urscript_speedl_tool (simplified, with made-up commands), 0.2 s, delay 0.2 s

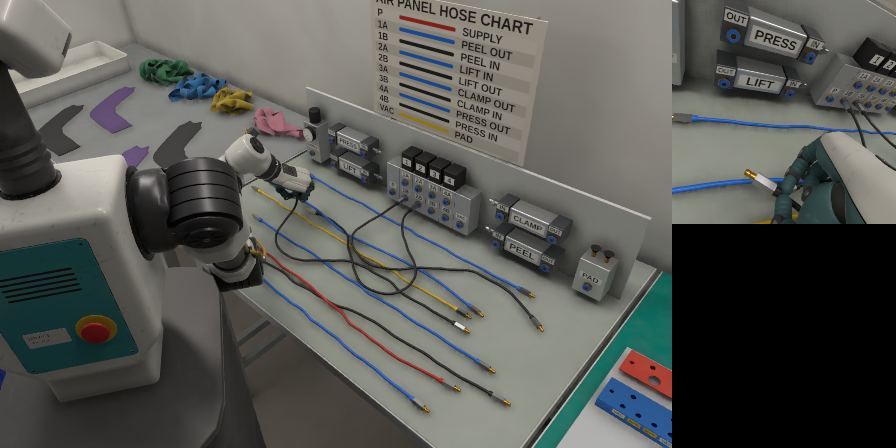R -160 808 1114, -4 98 20, 98 0 20, 0, tips 18 39 106, 19 54 108, 7 46 62, -10 43 56, -22 42 50. Base. Camera 854, -5 63 78, 100 7 0

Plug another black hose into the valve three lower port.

speedl(in_tool([-0.095, 0.187, -0.034, -0.11, 0.00, 0.60]), a=5)
rq_move(255)
set_thumb([-0.005, 0.000, 0.000])
set_index([-0.005, 0.004, 0.000])
set_middle([0.000, 0.000, 0.000])
set_ring([0.000, 0.000, 0.000])
set_little([0.000, 0.000, 0.000])
set_base([0.000, 0.000, 0.00])
